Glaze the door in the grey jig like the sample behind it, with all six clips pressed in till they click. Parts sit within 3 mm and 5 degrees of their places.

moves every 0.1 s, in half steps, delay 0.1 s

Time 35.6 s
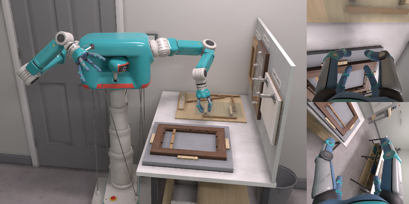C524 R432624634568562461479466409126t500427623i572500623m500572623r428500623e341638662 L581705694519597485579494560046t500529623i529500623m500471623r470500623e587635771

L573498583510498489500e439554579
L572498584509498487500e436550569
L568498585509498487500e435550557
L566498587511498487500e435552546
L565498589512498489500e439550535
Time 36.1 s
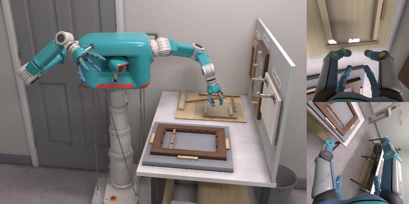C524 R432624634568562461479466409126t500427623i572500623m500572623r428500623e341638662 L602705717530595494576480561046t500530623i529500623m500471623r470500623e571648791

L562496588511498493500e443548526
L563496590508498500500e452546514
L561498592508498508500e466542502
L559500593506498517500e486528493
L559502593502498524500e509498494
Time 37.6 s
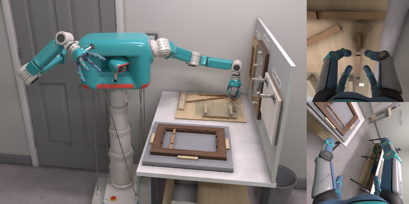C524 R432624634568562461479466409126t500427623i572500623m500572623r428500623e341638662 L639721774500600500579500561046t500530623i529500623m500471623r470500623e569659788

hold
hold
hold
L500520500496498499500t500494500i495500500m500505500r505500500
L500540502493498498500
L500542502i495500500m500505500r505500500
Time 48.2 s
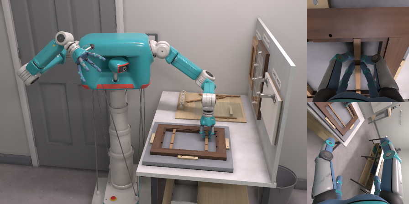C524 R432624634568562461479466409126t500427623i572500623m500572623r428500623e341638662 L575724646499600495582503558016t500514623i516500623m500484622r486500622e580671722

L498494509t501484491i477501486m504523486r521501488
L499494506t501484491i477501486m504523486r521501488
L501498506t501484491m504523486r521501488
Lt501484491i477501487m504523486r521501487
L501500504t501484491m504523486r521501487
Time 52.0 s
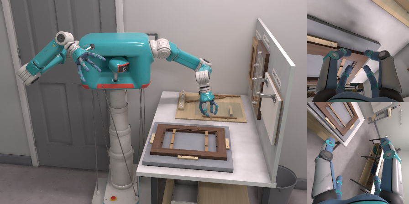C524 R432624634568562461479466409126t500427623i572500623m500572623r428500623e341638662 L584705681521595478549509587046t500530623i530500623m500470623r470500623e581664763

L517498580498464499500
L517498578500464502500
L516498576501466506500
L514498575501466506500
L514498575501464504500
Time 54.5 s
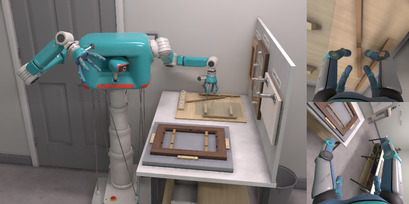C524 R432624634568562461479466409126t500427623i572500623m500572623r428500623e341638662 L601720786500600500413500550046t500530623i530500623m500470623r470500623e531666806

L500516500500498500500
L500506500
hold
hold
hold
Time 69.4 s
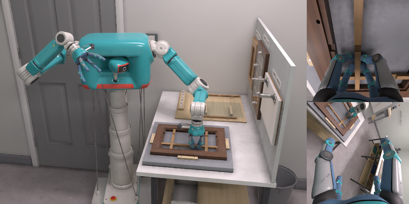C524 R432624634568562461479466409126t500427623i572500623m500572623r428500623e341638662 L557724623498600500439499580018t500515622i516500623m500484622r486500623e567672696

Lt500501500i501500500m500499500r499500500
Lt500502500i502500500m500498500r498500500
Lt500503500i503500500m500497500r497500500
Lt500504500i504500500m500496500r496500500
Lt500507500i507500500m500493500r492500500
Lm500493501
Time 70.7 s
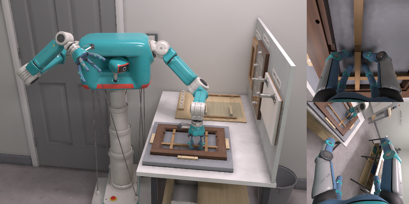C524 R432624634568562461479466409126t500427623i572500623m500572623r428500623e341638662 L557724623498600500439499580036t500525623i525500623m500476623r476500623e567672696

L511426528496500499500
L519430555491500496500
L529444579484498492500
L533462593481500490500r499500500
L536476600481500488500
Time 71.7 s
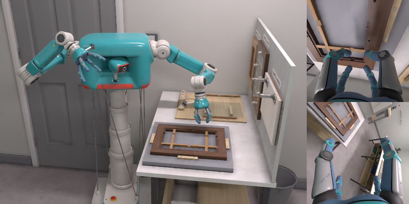C524 R432624634568562461479466409126t500427623i572500623m500572623r428500623e341638662 L573705662516596476442529576046t500529623i530500623m500471623r470500623e586662747

L537498602503498487500
L537498602506498490500
L536498600511498493500
L536498600513498495500
L536498598514498497500
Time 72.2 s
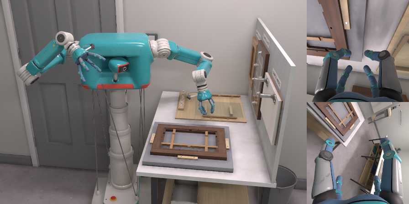C524 R432624634568562461479466409126t500427623i572500623m500572623r428500623e341638662 L584705690526595481443531577046t500529623i530500623m500471623r470500623e581652774

L538498600512498497500
L538498598511498495500e443498580
L536496598511498495500e425530574
L536496598511498495500e418542561
L538498600513498495500e416542553
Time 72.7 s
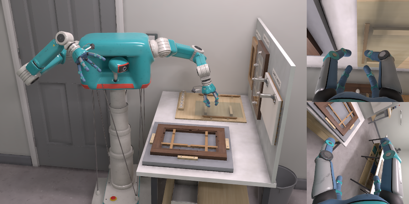C524 R432624634568562461479466409126t500427623i572500623m500572623r428500623e341638662 L594705717530595491443525578046t500529623i530500623m500471623r470500623e565653795

L538498598513498493500e419540540
L538498598513498493500e421540531
L536498598511498495500e427540520
L538498598512498499500e437538511
L538498598511498503500e453530503
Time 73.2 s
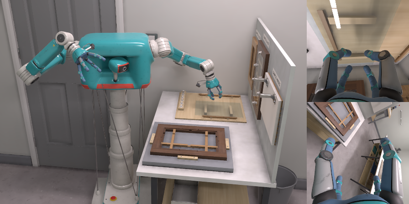C524 R432624634568562461479466409126t500427623i572500623m500572623r428500623e341638662 L605705744534594502443519580046t500529623i530500623m500471623r470500623e544664803

L540498597508498508500e469522499
L538498598506498515500e488506501
L538498600503498520500e506482509
L540500599499500523500e519472510
L540502599495500524500e526486498
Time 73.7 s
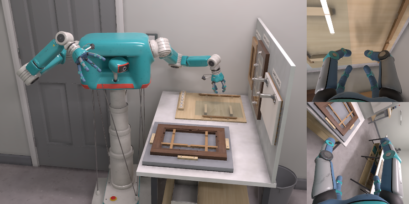C524 R432624634568562461479466409126t500427623i572500623m500572623r428500623e341638662 L614705768524597508440509580046t500529623i530500623m500471623r470500623e541665804

L540510597493500524500e533490490
L539520593493500524500e543482490
L535534586493500520500
L528546574493498514500
L518550549496498507500
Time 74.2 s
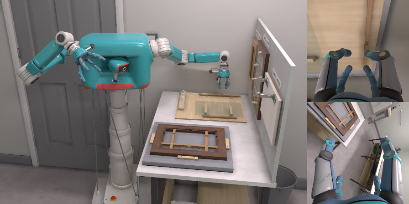C524 R432624634568562461479466409126t500427623i572500623m500572623r428500623e341638662 L625712796502600501439501580046t500529623i530500623m500471623r470500623e553659801

L508546525
L502532508
L500518502
hold
L500502500
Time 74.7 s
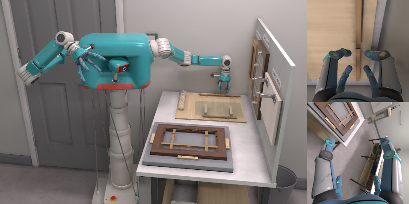C524 R432624634568562461479466409126t500427623i572500623m500572623r428500623e341638662 L627722801500600499439500579046t500529623i530500623m500471623r470500623e555661798

hold
hold
hold
L498520500500502498500t500496500i495500500m500504500r505500500
L499540502
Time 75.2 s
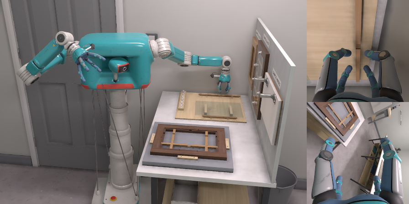C524 R432624634568562461479466409126t500427623i572500623m500572623r428500623e341638662 L627723801501600500439501579045t500529623i529500623m500471623r471500623e555662798

L499542502500500498500i495500500
L500528500500500498500t500496500i495500500m500504500r505500500
L500514500i495500500m500504500r505500500
L500502500t500496500i495500500m500504500r505500500
Lt500496501i495500500m500504501r505500500
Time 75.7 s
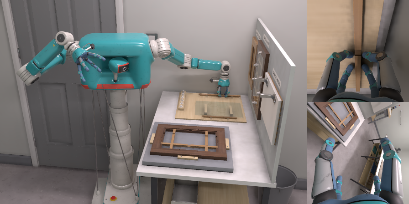C524 R432624634568562461479466409126t500427623i572500623m500572623r428500623e341638662 L627731801502600499440502580033t500523623i522500623m500477623r478500623e555665796

Li495500500m500504501r505500500
Lt500496500i495500500m500505500r505500500
Lt500495500i495500500m500506500r505500500
Lt500494500i499500500m500506500r501500500
Lt500499500m500503500
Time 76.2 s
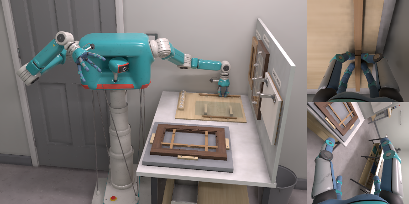C524 R432624634568562461479466409126t500427623i572500623m500572623r428500623e341638662 L627730801502600499439502580022t500518624i517500624m500482624r482500624e555665796

Lt500494497i489500495m500510495r511500495
Lt500488493i479500489m500518489r520500489
Lt500483490i474500484m500524484r526500484
Li476500485m500522486r524500485
Lm500521487
Li477500486r523500486
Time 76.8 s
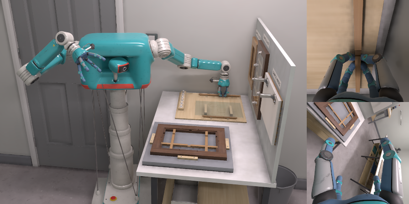C524 R432624634568562461479466409126t500427623i572500623m500572623r428500623e341638662 L627731801502600499439502580017t500515622i515500623m500485622r485500622e555665796

hold
L500494500
L500470500
L500442500
L496420491502500500500
L488410476503500497500
L478422450507500494500
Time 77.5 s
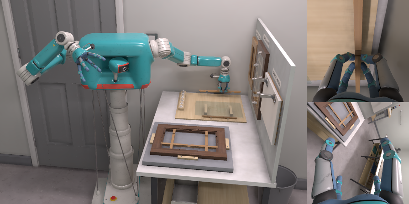C524 R432624634568562461479466409126t500427623i572500623m500572623r428500623e341638662 L626717799502600500440501580017t500516622i515500623m500485622r485500622e552660801

L465444424511500493500
L458464409512500491500e474520502
L456478404512500491500
L458490401510500489500
L458494401506500490500
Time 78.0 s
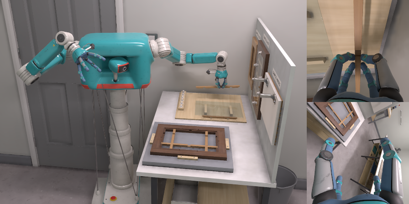C524 R432624634568562461478466409126t500427623i572500623m500572623r428500623e341638662 L616706777510599510440498580017t500516622i515500623m500485622r485500622e546664802

L456496402501500494500
L456498402497502497500
L458500403492502500500
L458500403488500503500e521516476
L456498404488500503500e531496484
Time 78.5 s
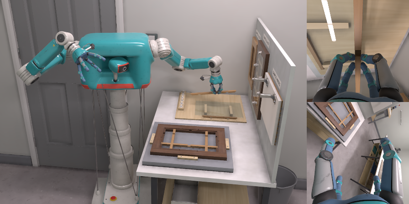C524 R432624634568562461478466409126t500427623i572500623m500572623r428500623e341638662 L604705750514599508440502580017t500515622i515500623m500485622r485500622e549671796

L456498404488502503500e541480490
L458500403487502505500e545482483
L458500403487500505500e549486474
L458498403488500503500e554486467
L457498405488502503500e554488458
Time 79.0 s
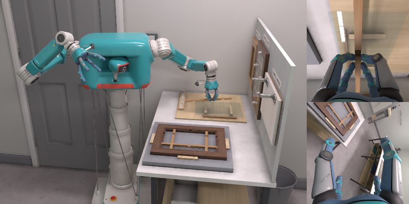C524 R432624634568562461478466409126t500427623i572500623m500572623r428500623e341638662 L593705726511599498440508580017t500515622i515500623m500485622r485500622e558667792

L456498402488502503500e556488452
L458500403488500503500e551498440
L458500403489500505500e553494432
L458498403491500504500e549502422
L458498403495502505500
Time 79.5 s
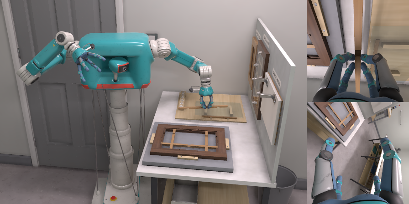C524 R432624634568562461478466409126t500427623i572500623m500572623r428500623e341638662 L580705697507599488441514579017t500515622i515500623m500485622r485500622e576665772

L458498401499502506500e541508396
L458500403503500505500e541492389
L458502403505500505500i477501486m500521488r523501487e531496381
L458506403509500504500e523492373
L461512405511500503500e508494372
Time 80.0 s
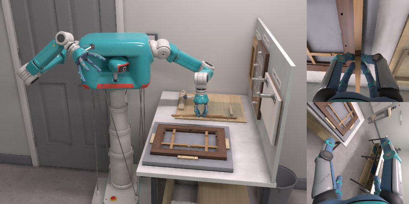C524 R432624634568562461478466409126t500427623i572500623m500572623r428500623e341638662 L568706670502600491441508580017t500515622i515500623m500485622r485500622e585665740

L462522408511500503500e497496384
L464532420509500502500e482508401
L477538446506500501500
L485540473
L494530491
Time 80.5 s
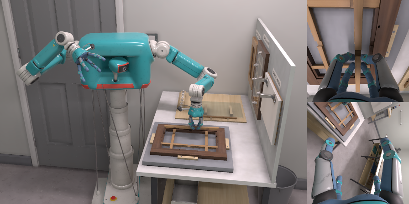C524 R432624634568562461478466409126t500427623i572500623m500572623r428500623e341638662 L559715649500600501440500580017t500515622i515500623m500485622r485500623e581667718

L498514500
L500506502
hold
Li477501486r523501487
Li477501486r523501487
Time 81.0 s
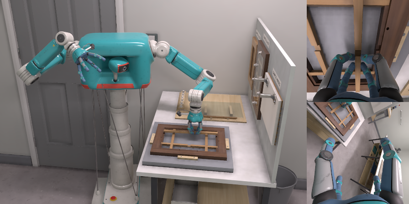C524 R432624634568562461479466409126t500427623i572500623m500572623r428500623e341638662 L559719649500600500440500580017t500515622i515500623m500485622r485500623e581669718

Li477501486r523501487
Li477501486r523501487
Li477501486r523501487
Li477501486r523501487
L499498502i477501486r523501487
L499502502501500504500i477501486r523501487
L499506502501500506500i477501486r523501486
L499508502i477501486r523501486
L499508502i477501486r523502486
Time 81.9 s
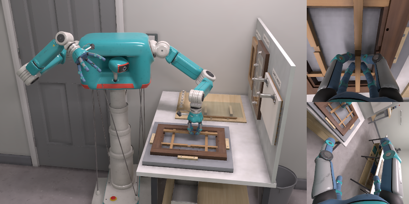C524 R432624634568562461479466409126t500427623i572500623m500572623r428500623e341638662 L558720649498600501440498580017t500515622i515500623m500485622r485500623e580669719

L500506502i477502486r523502486
Li477502486r523502487
Li477502486r523502487
Li477502486r523502486
Li477502486r523502486
Li477502486r523502486
Li477502486r523502486
L500498500i477502486r523502486
L500500500i477502486r523502486
L498504500i477502486r523502486
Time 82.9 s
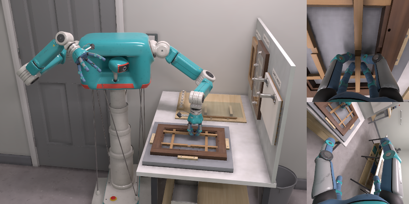C524 R432624634568562461479466409126t500427623i572500623m500572623r428500623e341638662 L558721649498600501440498580017t500515622i515500623m500485622r485500623e580670719

L498506500i477502486r523502486
L500508500i477502486r523502486
L500508502i477502487r523502487
L500506502i477502487r523502487
L500506502i477502487r523502487
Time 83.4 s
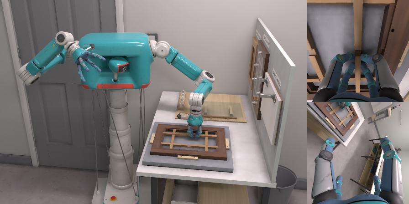C524 R432624634568562461479466409126t500427623i572500623m500572623r428500623e341638662 L558724649498600501440498580017t500515622i515500623m500485622r485500623e579671719

Li477502486r523502486
L498500500i477502486r523502486
Li477502486r523502486
Li477502486r523502486
Li477502486r523502486
Li477502486r523502486
Lt500488493i482502490m500516491r518502490
Lt500496498i494501497m500506497r506501497
Lt500501500i501500500m500499500r499500500
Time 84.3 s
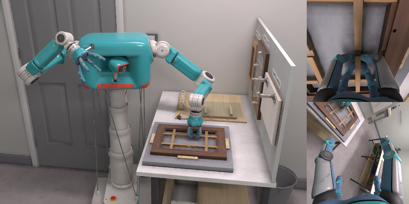C524 R432624634568562461479466409126t500427623i572500623m500572623r428500623e341638662 L558725649498600501440498580018t500516622i515500623m500485622r485500623e579671719

Lt500502500i502500500m500498500r498500500
Lt500503500i503500500m500497500r497500500
Lt500504500i504500500m500496500r497500500
Lt500505500i506500500m500494500r494500500
Lt500505500i506500500
